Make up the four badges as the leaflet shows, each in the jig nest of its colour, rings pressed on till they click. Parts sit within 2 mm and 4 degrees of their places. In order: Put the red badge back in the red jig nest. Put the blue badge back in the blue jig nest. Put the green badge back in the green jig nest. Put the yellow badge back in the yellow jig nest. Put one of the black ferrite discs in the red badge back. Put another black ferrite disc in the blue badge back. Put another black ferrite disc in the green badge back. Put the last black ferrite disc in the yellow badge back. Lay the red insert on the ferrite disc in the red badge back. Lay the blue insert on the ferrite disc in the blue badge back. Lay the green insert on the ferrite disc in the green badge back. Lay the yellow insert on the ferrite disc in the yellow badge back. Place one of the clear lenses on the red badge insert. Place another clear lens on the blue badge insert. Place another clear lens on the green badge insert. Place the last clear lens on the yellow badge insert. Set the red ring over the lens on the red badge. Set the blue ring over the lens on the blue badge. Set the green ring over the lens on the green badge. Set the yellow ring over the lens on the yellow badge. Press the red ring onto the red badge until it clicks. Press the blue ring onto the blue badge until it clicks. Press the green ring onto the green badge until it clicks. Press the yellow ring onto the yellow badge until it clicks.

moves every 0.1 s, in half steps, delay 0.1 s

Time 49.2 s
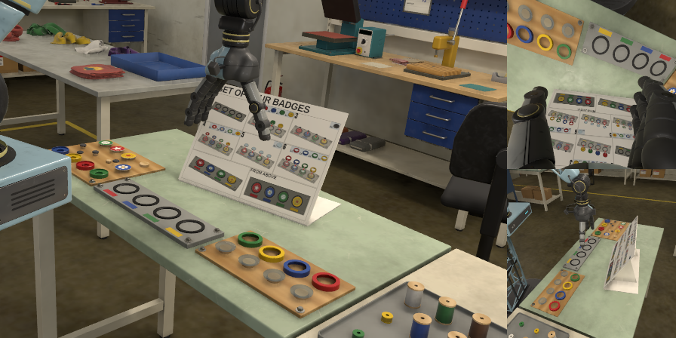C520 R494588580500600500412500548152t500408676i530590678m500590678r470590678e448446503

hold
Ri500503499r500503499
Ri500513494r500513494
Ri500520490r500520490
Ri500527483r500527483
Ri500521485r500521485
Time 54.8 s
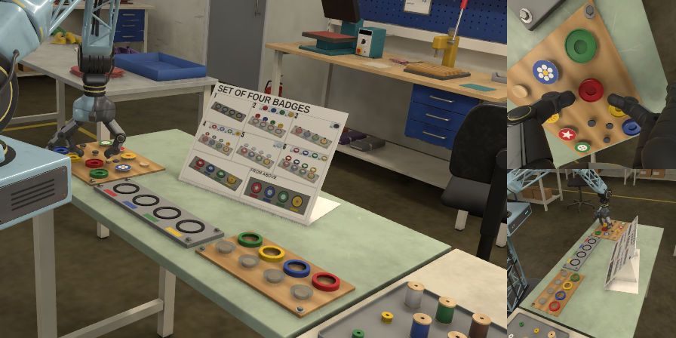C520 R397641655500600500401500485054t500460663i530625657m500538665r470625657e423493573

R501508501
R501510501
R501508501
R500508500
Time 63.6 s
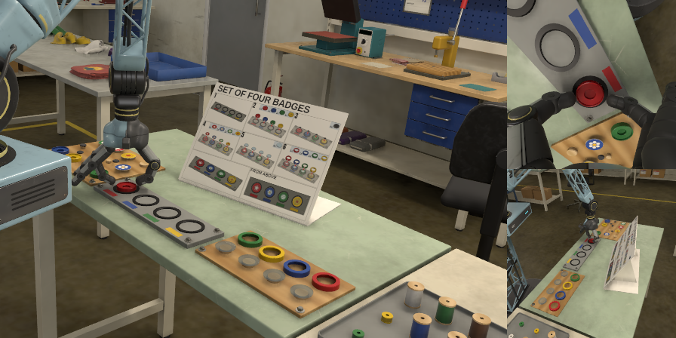C520 R428643614501600500401501485051t500462660i530624657m500536663r470624657e440475553

R479480522500486500500
R459486541500480500500
R443490556500478500500
R431494570500476500500
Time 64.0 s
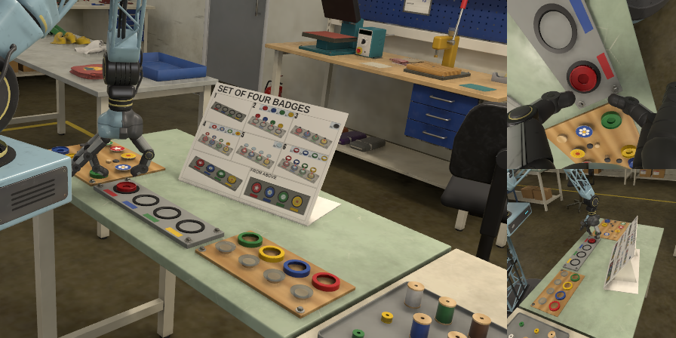C520 R420639622500600500404500472055t500461662i530625657m500538665r470625657e438476556

R425500578500474500500
R424500580501472501500
R422500578501470501500
R422500578503470500500
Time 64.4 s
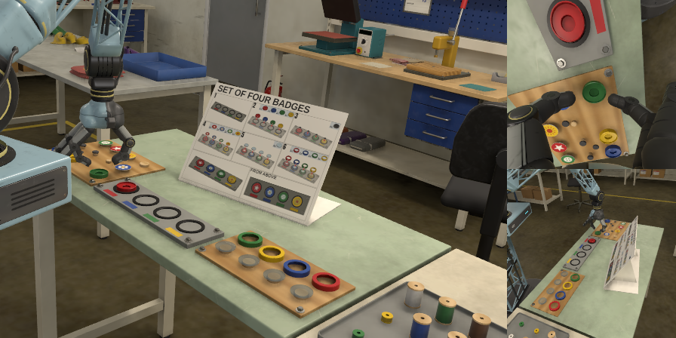C520 R404639639500600499412500452054t500461662i530625657m500538665r470625657e432485565

R422500578501470499500
R423500578501468499500
R424500577501468501500
R424500577501470501500
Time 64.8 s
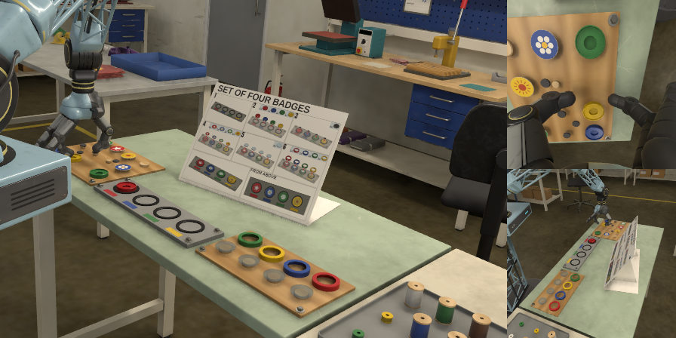C520 R387639656500600499426500433054t500461662i530625657m500538665r470625657e425497574

R425500578503472500500
R430502571503472500500
R440504559503472500500
R459506544501476499500
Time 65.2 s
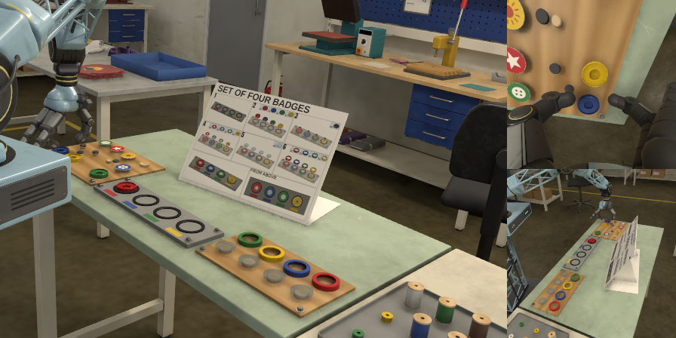C520 R371640671500600499443500418054t500461662i530625657m500538665r470625657e415509582

R472508529501478499500
R482506516503480500500
R494504508501484501500
R498502504
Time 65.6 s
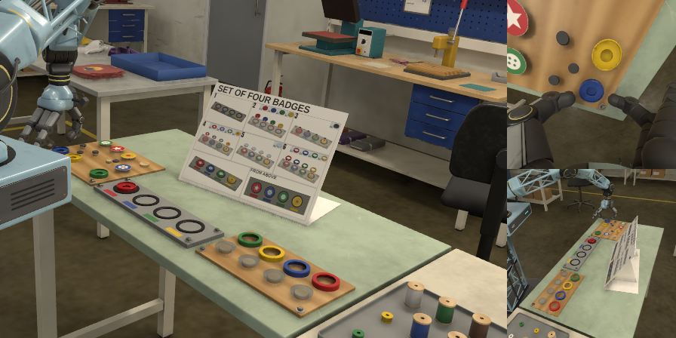C520 R367641675500600500454500411054t500461662i530625657m500538665r470625657e412514585

hold
R499502499
hold
hold
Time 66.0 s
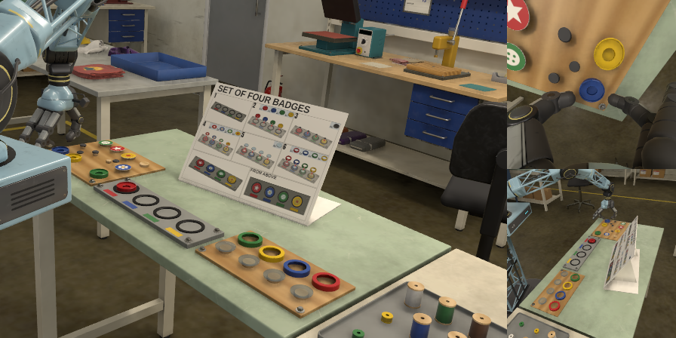C520 R367642676500600500456500410054t500461662i530625657m500538665r470625657e412515585

hold
R500500500500498500500
R501504499
R500508497
R499510496
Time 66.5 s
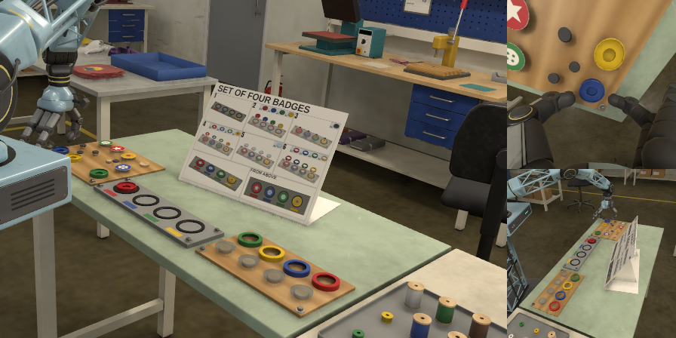C520 R367643675500600500457500410054t500461662i530625657m500538665r470625657e412516585

R497510497
R499510499
R500510500
R501510499
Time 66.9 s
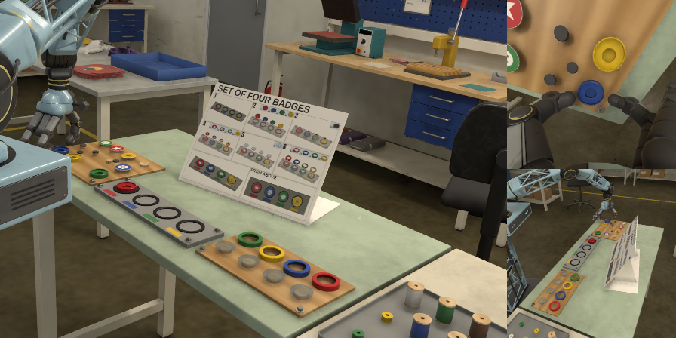C520 R367645675500600500457500410054t500461662i530625657m500538665r470625657e412517586

R501508499
R500508500
R500508500
R500506500
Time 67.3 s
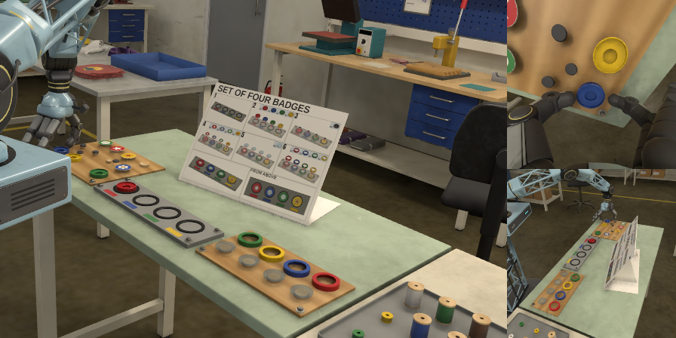C520 R367647675500600500457500410054t500461662i530625657m500538665r470625657e412518586

R500504500
R500504500
R500506500
R500500500
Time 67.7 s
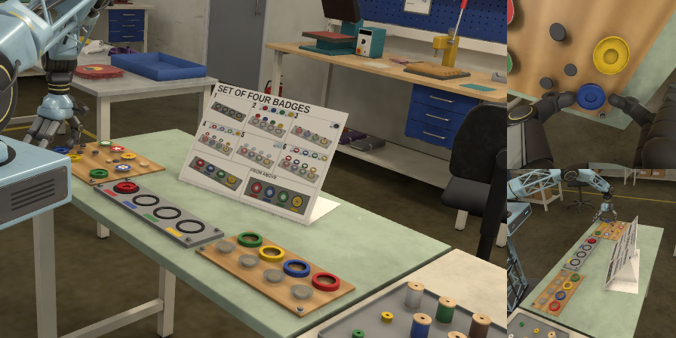C520 R367648675500600500457500410055t500461662i530625657m500539665r470625657e411519586

hold
hold
Rm500499501
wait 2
R500496497t500500499m500499499
R499494496m500498500
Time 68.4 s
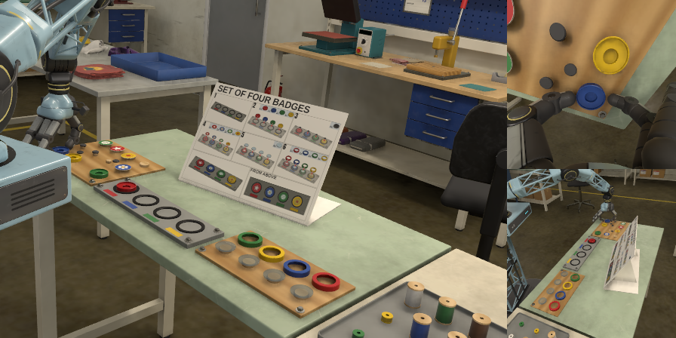C520 R367648675500600500457500410054t500461662i530625657m500538665r470625657e412518586

Rt500501499i500497503m500497499r500496503
Ri500495504m500498500r500495505
Rt500502496i500501499m500498495r500501499
Rt500504496m500497495
